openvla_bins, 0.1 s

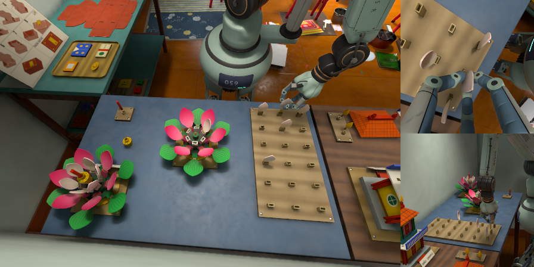R 330 -114 726, -33 46 83, 7 -86 51, 1, tips 0 -12 147, 5 3 147, -6 4 146. Base. Camera 652, -1 -51 -86

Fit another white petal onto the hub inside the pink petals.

119 126 118 128 129 130 0 128 128 128 128 128 128 128 128 128 128 128 128
